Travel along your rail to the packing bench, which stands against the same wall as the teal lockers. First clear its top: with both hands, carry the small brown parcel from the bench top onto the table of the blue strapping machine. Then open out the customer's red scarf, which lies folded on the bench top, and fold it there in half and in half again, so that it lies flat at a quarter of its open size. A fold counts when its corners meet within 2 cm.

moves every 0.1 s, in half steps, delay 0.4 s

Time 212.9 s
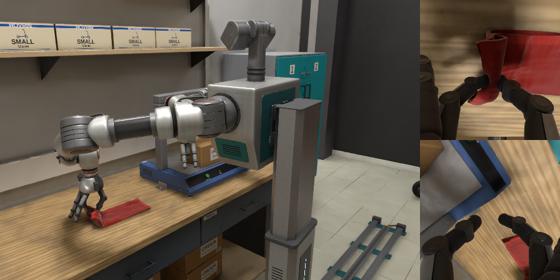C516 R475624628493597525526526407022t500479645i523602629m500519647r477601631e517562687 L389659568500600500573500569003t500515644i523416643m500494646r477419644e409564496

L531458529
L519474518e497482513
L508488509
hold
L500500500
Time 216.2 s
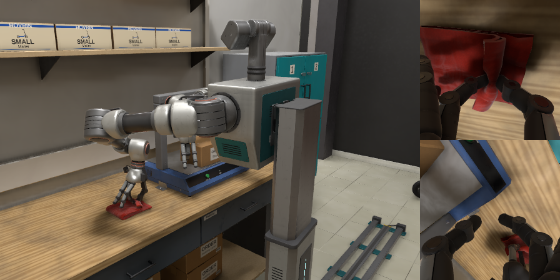C516 R475624628493597525526526407022t500479645i523602629m500519647r477601631e517562687 L422665600489599490572515568003t500515644i523416643m500494646r477423645e412566535

L466442466506500492500
L466444466506500492500
L465444467506500495500
L466446469504500495500
L468450470504500495500
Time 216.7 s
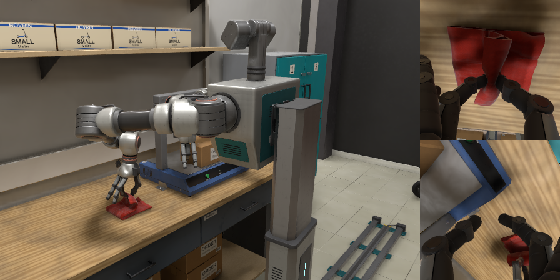C516 R475624628493597525526526407022t500479645i523602629m500519647r477601631e517562687 L415653593494600494573508568003t500515644i523416643m500494646r477423645e408560519

L476464476
L484478485502500497500
L492490494
hold
hold
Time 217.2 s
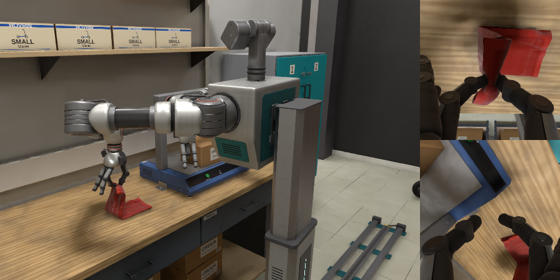C516 R475624628493597525526526407022t500479645i523602629m500519647r477601631e517562687 L406639584499600500573501568003t500515644i523416643m500494646r477423645e408554505

hold
hold
L508508506499498502500
L515520514496498502500
L524536524495500503500
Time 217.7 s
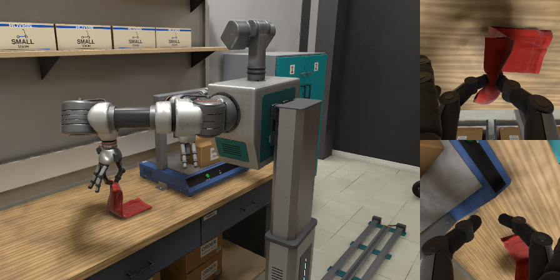C516 R475624628493597525526526407022t500479645i523602629m500519647r477601631e517562687 L404637583500600500573500568003t500515644i523416643m500494646r477423645e408553503

L534548534496502505500e499512553
L539552538496500505500
L539552538495500506500
L536550535495500506500
L533546533496500505500
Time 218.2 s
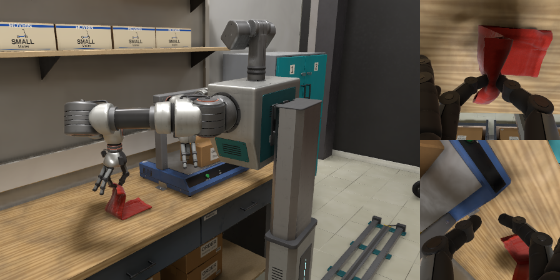C516 R475624628493597525526526407022t500479645i523602629m500519647r477601631e517562687 L409644587497600497573504568003t500515644i523416643m500494646r477423645e408556512

L531542529496500505500
L529536528495500506500
L527534527495500506500
L524532524496500505500
L519524518498500503500
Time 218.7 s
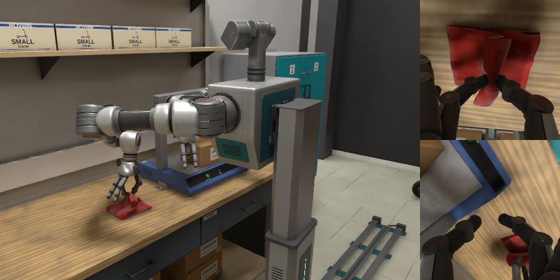C516 R475624628493597525526526407022t500479645i523602629m500519647r477601631e517562687 L419658597493599493572511568003t500515644i523416643m500494646r477423645e410563528

L513516510
L505508504
hold
hold
hold
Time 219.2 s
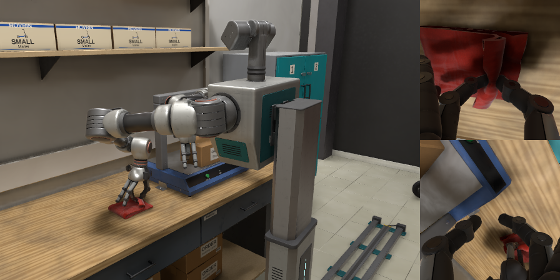C516 R475624628493597525526526407022t500479645i523602629m500519647r477601631e517562687 L425665602489599489572516568003t500515644i523416643m500494646r477423645e413567538

L500498500t500479490m500530480
L500498500499500502500t500489495m500517489r500493497
L500498500t500509500i500490494m500490499r500486492
L500498500t500523501i500485489m500471501r500482489
L500496500t500525500m500467501
L500496500r500489492
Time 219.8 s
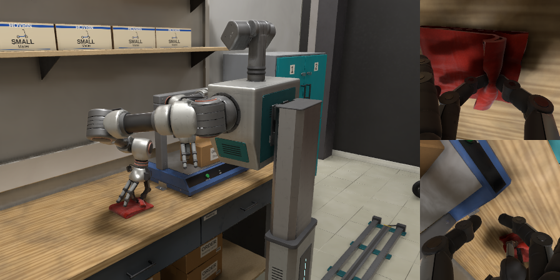C516 R475624628493597525526526407022t500479645i523602629m500519647r477601631e517562687 L425665602488599489572516568004t500515644i523416643m500493646r477421645e413567539

L498490499501500498500t500510500i500494495m500490500r500492494
L497482498504500495500t500503500m500498500r500494495
L494466498505500494500
L487450497508500493500i500496497
L482434496509500492500
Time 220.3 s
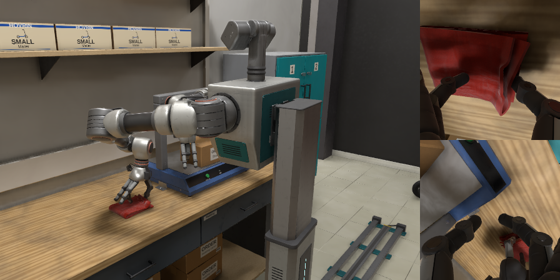C516 R475624628493597525526526407022t500479645i523602629m500519647r477601631e517562687 L425664602489599489572516568060t500539645i523404635m500462646r477401632e413566538

L478424498507500491500i500496496
L477426500507500491500i500496497
L479436501506500492500e494468472
L483454499504500495500
L489470501
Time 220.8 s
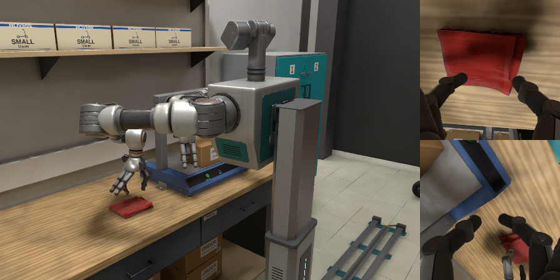C516 R475624628493597525526526407022t500479645i523602629m500519647r477601631e517562687 L421649602495600496573506568060t500540645i523400632m500462647r477398629e410560528

L494486501501500498500
hold
hold
hold
hold
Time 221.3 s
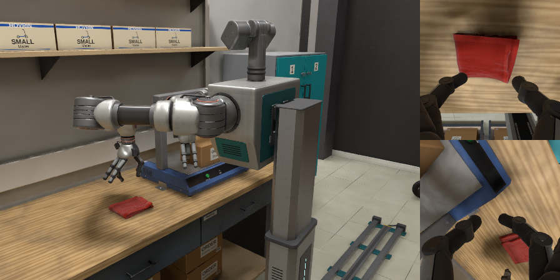C516 R475624628493597525526526407022t500479645i523602629m500519647r477601631e517562687 L417637602499600500573501568060t500540645i523398629m500462647r477397629e409554524

L502508504499502502500t500497500m500503500
L504518508498506503500t500492500m500508500
L506532515496512505500t500495500m500504500
L510546520495518506500t500493499i500502501m500510498r500502502
L513558525493522509500t500498500i500499500m500502500r500500501
L516564528493524512500t500495500m500505500
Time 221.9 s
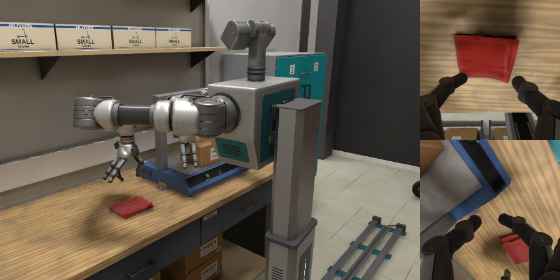C516 R475624628493597525526526407022t500479645i523602629m500519647r477601631e517562687 L417639603499600499574501567058t500539645i523398629m500463647r477397629e409555525

L515560527494522511500m500503501
L511550521494518508500t500498500m500503500
L507536513496514505500t500490498i500503503m500516496r500501501
L505522509499510504500t500498500i500499500m500501500r500498498
L502510504t500495499i500501501m500506499r500499499
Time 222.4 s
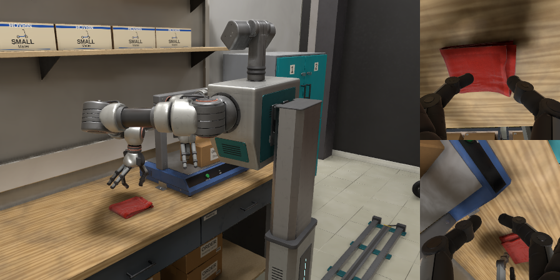C516 R475624628493597525526526407022t500479645i523602629m500519647r477601631e517562687 L420651608492600495584510554044t500532645i523398629m500470646r477397629e412561536

Lt500502501i500499499m500494502r500498498
Lm500495501r500497497
Li500497497
L500502500
L500506500
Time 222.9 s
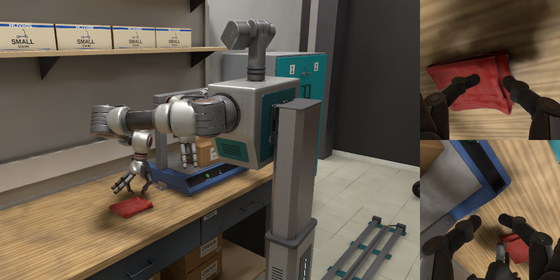C516 R475624628493597525526526407022t500479645i523602629m500519647r477601631e517562687 L422660612486599493589516543029t500526644i523399631m500479645r477400631e415565543

L500510500i500497497
L502516501
L502522501
L500524500
L500522500
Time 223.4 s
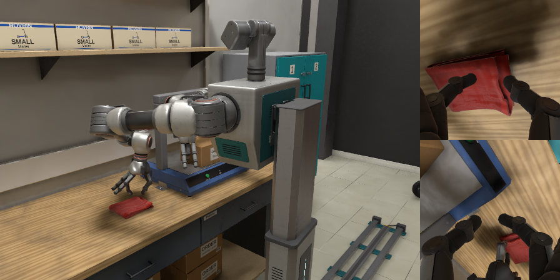C516 R475624628493597525526526407022t500479645i523602629m500519647r477601631e517562687 L422661612486599493589515544036t500527645i523400631m500474646r477400631e415566544

L502518501
L502512501
L500506500
hold
hold
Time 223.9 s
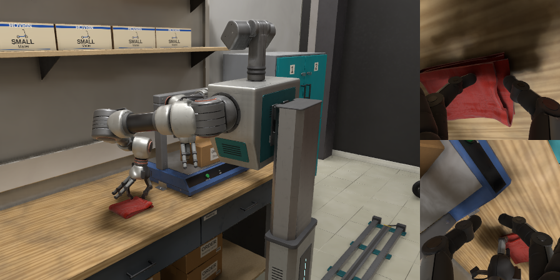C516 R475624628493597525526526407022t500479645i523602629m500519647r477601631e517562687 L422667612486599493589515544036t500527645i523400631m500474646r477400631e416570545

L502500501499502502500t500497500i500498498m500502500r500498498
L502500501499506502500t500495500m500505500
L503500502499510504500
L503500505498512506500t500496500m500505500r500497497
L503502505497514508500t500496499m500506498
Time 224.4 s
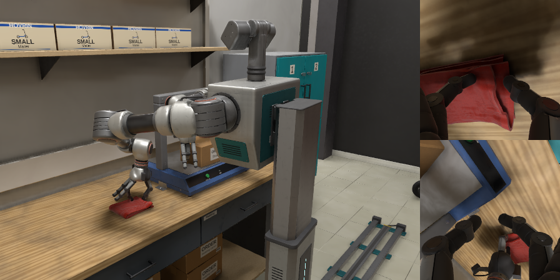C516 R475624628493597525526526407022t500479645i523602629m500519647r477601631e517562687 L422668612486599493589516543035t500527645i523400631m500474646r477400631e416570545

L505502504498512506500t500488496i500500499m500518494r500500499
L506500502499510504500t500482493i500503503m500526489r500503502
L503500502498508503500t500486495i500506504m500519493r500505504
Lt500492498i500506504m500509497r500505503
Lt500496499i500506505m500504499r500503502
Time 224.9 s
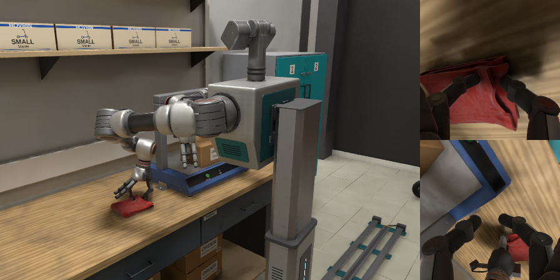C516 R475624628493597525526526407022t500479645i523602629m500519647r477601631e517562687 L423668613480598493592521533023t500521644i523400632m500481646r477401632e417569547

Lt500498500i500507504m500502500r500502501
Lt500499501i500507504m500500501r500498499
Li500503502m500500501r500496497
L501500498500498500500t500502500i500496498m500497501r500493495
L498500499501496498500t500507500i500488492m500492501r500487490
